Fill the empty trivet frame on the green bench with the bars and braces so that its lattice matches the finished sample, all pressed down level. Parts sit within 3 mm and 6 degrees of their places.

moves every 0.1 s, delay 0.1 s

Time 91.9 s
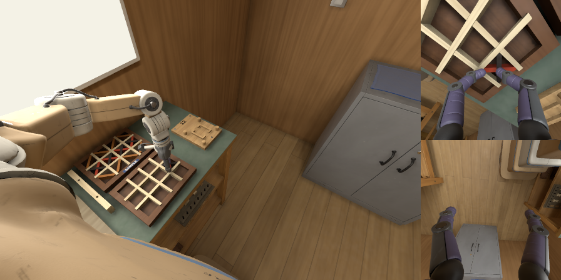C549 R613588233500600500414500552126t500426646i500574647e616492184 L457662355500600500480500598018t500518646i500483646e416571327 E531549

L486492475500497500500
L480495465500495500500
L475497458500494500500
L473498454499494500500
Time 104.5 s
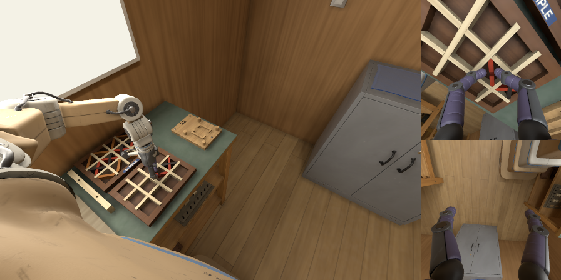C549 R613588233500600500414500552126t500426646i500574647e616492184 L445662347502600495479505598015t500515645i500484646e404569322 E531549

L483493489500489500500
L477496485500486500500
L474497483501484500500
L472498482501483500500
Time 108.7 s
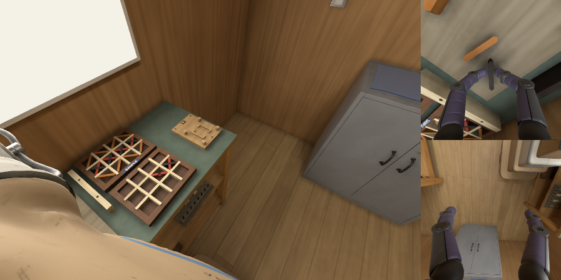C549 R613588234500600500414500552126t500426646i500574647e616492185 L374666301500600499403500477008t500512647i500487647e379540304 E531549

Lt500493497i500510496
Lt500482490i500526485
Lt500473482i500540472
L500495499t500471481i500542469
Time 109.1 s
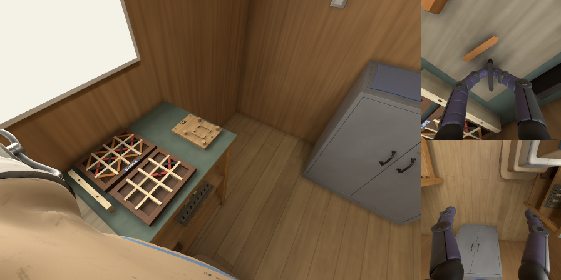C549 R613588234500600500414500552126t500426646i500574647e616492185 L374666301500600499403500477004t500510646i500489647e379540304 E531549

L500491499t500471482i500542469
L501486499
L504484501
L510485504501500499500
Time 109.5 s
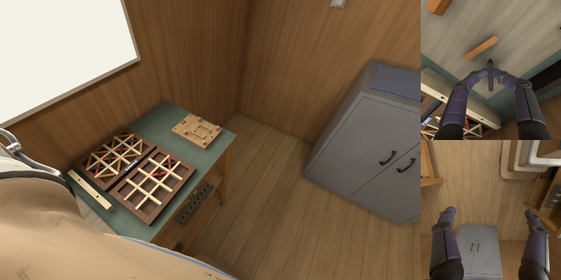C549 R613588234500600500414500552126t500426646i500574647e616492185 L374662301499600500403499477003t500509645i500489647e379535304 E531549

L516487508
L526488514502501500500
L534489519502501500500
L540492522502500500500
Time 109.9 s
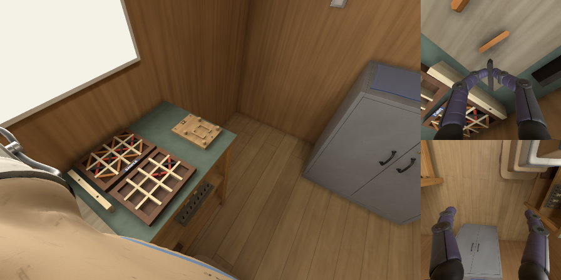C549 R613588234500600500414500552126t500426646i500574647e616492185 L383657306500600502403500477003t500509645i500489647e380530305 E531549

L544496523502500499500
L546499524502501499500
L545499525503501500500
L545499524
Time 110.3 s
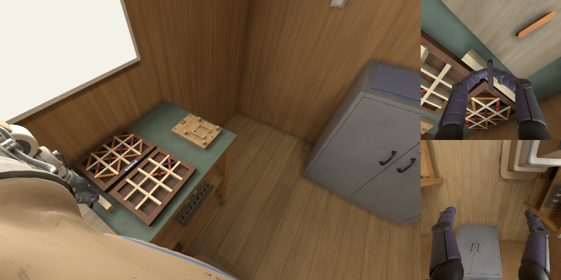C549 R613588234500600500414500552126t500426646i500574647e616492185 L401656317501600505402502478003t500509645i500489647e380535306 E531549

L545499524502500499500
L545502525503500499500
L545505525503501500500
L544504524502501500500
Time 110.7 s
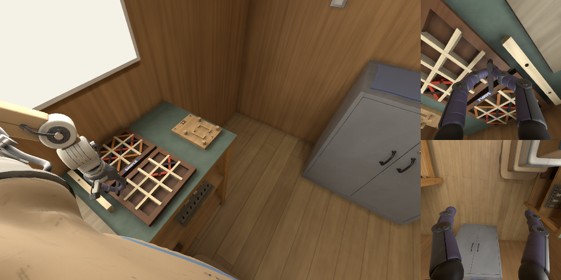C549 R613588234500600500414500552126t500426646i500574647e616492185 L421657329502600509402504479003t500509645i500489647e383551309 E531549

L543501523502500500500e524536516
L542500522503500500500
L538501520
L530502515502501500500
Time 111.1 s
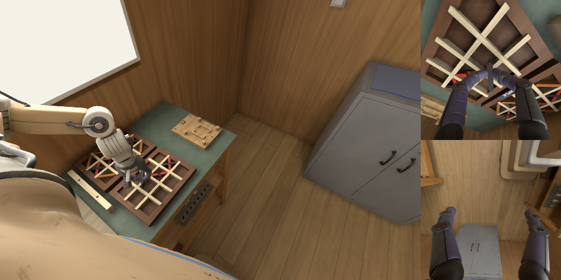C549 R613588234500600500414500552126t500426646i500574647e616492184 L439658339502599512402504479003t500509645i500489647e394565316 E531549

L524503512
L515503507
L508502504501500500500i500543468
L503500501
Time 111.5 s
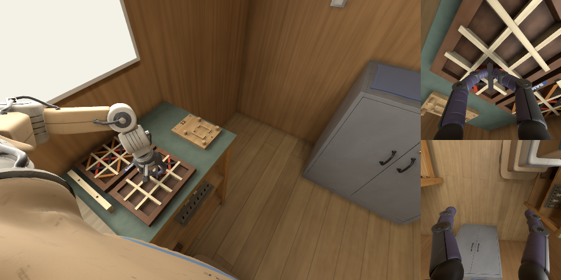C549 R613588233500600500414500552126t500426646i500574647e616492184 L448660344502599513402505480003t500509645i500489647e400570318 E531549

hold
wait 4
L499499499
hold
L499499499
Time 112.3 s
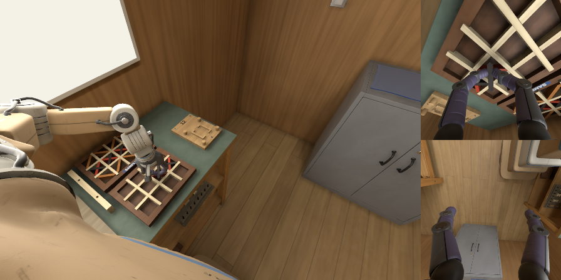C549 R613588233500600500414500552126t500426646i500574647e616492184 L448660345502599514402505480003t500509645i500489647e400570318 E531549

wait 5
L499500499499499499500
L499502499498499499500
L499503499
L500503499
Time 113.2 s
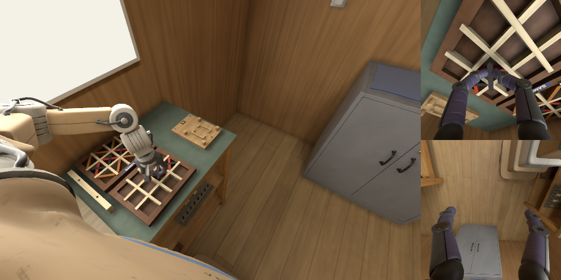C549 R613588233500600500414500552126t500426646i500574647e616492184 L448661345503599512402505479003t500509645i500489647e400570318 E531549

L500502497
L500501496
L500501497498500499500
L500501499496500499500
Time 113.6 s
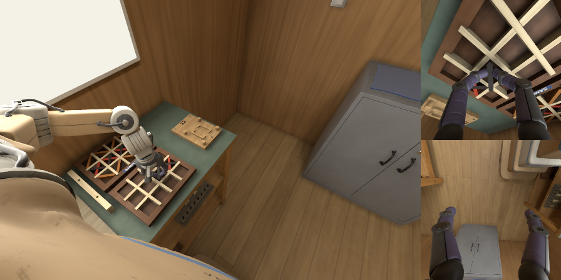C549 R613588233500600500414500552126t500426646i500574647e616492184 L448662344503599512402505479003t500509645i500489647e400571318 E531549

L499502500495500499500
L499502500495500499500
L500502500495500499500t500473483
L500502500496500499500
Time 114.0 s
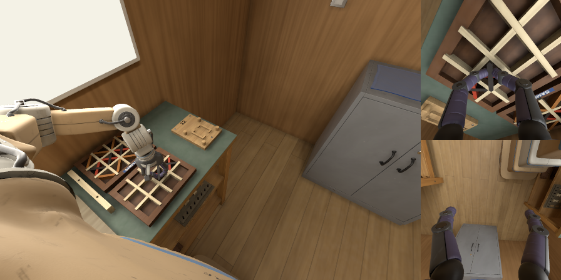C549 R613588233500600500414500552126t500426646i500574647e616492184 L448664344505600504402505479003t500509645i500489647e402571319 E531549

L500502500
L499502500
hold
hold
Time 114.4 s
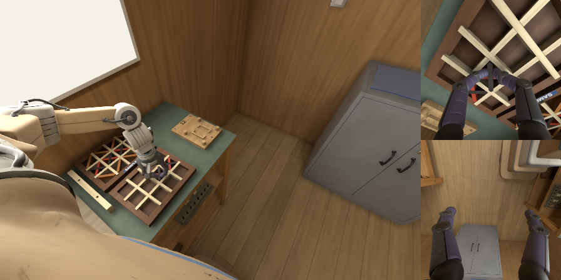C549 R613588233500600500414500552126t500426646i500574647e616492184 L448665344505600501402505479003t500509645i500489646e403572319 E531549

hold
L500499500t500485493i500525487
L501498500t500499500i500501500
Lt500502500i500498500
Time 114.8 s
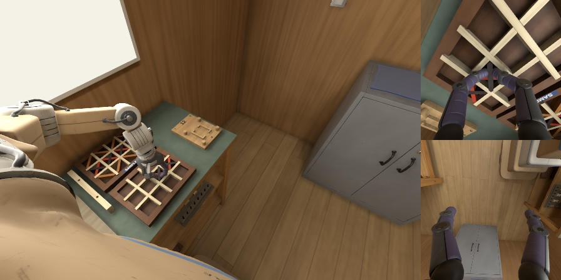C549 R613588233500600500414500552126t500426646i500574647e616492184 L448665345505600501402505479004t500510646i500489647e403572319 E531549

Lt500504500i500496500
L500497499t500504499i500496499
L500496499t500500499i500500499
L499493499t500504500i500495500
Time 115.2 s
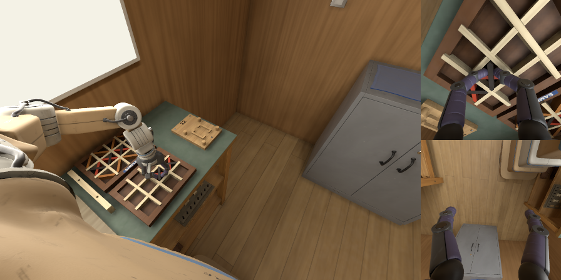C549 R613588233500600500414500552126t500426646i500574647e616492184 L448665345505600502402505479010t500513645i500487646e403572319 E531549

L499489499t500506501
L496490501500500501500t500505501i500497501
L493493502499500503500t500502500
L491497503499500503500
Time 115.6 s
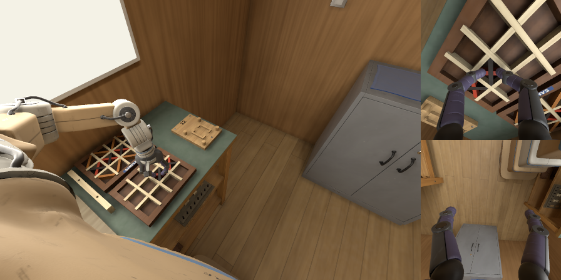C549 R613588233500600500414500552126t500426646i500574647e616492184 L447662345504600501402504479019t500518646i500482647e402570320 E531549

L490500503499500503500t500499500
L492503502499500502500
L496504501
L499503500
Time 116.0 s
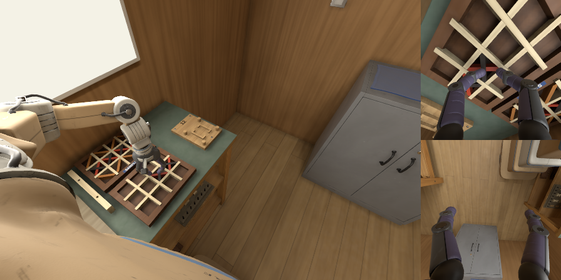C549 R613588233500600500414500552126t500426646i500574647e616492184 L444662347501600500402500479018t500517646i500483647e403570320 E531549

L500502499
hold
L499501499500500501500
hold
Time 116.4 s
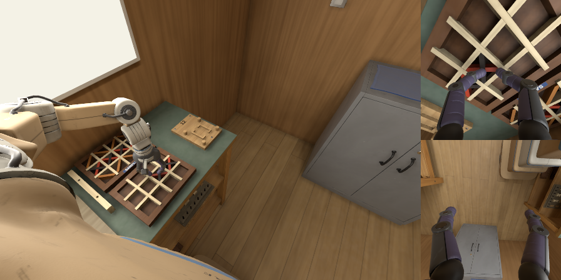C549 R613589234500600500414500552126t500426646i500574647e616492184 L444663347501600500402500479017t500517646i500484647e403571321 E531549

Li500499500
Lt500501500
Lt500501501
hold
L499498499i500499501
L499496498t500502501
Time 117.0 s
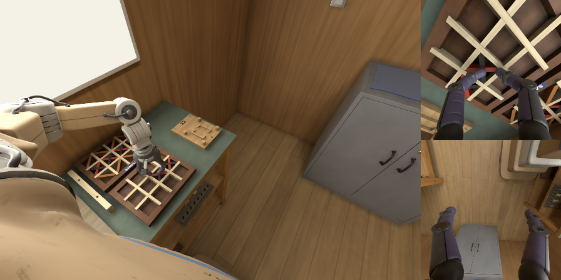C549 R613589234500600500414500552126t500426646i500574647e616492184 L444663347500600500402500479017t500517646i500483646e404571321 E531549

L495493494500499500500
L489490488500498500500i500501500
L481492478500497500500t500500499
L473495470500495500500
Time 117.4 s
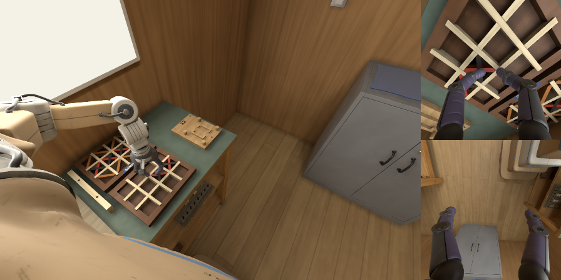C549 R613588233500600500414500552126t500426646i500574647e616492184 L440660343500600500403500477019t500518647i500483647e398567318 E531549

L466494464500494500500t500499500
L462493460500494499500
L462495458500493499500
L463497459500493500500
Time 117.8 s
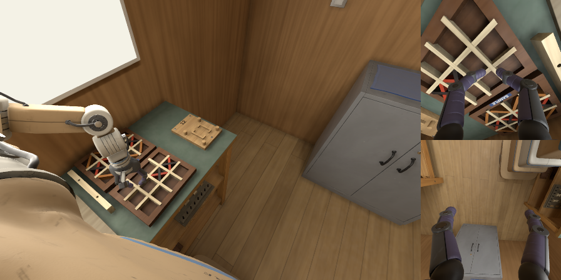C549 R613588233500600500414500552126t500426646i500574647e616492184 L426659328500600500405500469018t500517646i500483647e385554310 E531549

L462498460500493500500
L462499459500494499500
L462499459500494499500
L463499460500493500500
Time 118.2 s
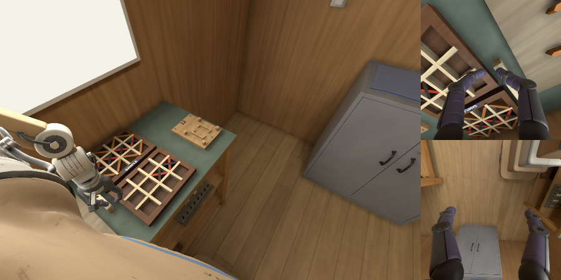C549 R613588234500600500414500552126t500426646i500574647e616492185 L410659310500600500409500459018t500517646i500483647e380539306 E531549

L463501460500493500500
L463503460500493499500
L462502460500493499500
L463499461501494500500
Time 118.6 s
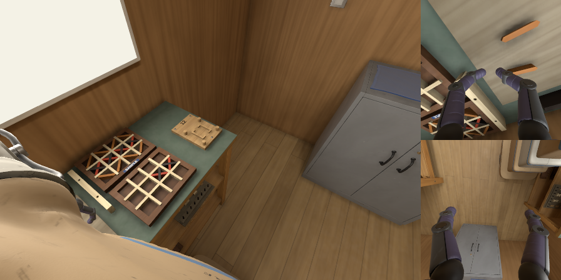C549 R613588234500600500414500552126t500426646i500574647e616492185 L394660293500600499414500450018t500517646i500483647e380536305 E531549

L463498460501494500500
L462499459501493500500
L462499459501493500500
L464499460501493500500
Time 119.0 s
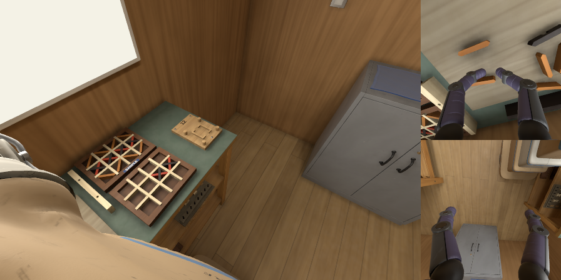C549 R613588234500600500414500552126t500426646i500574647e616492185 L377660275500600499419500441018t500517646i500483647e378542302 E531549

L464499459500493500500
L463499459500493500500
L463499460501493500500
L464499461501494501500e495530470
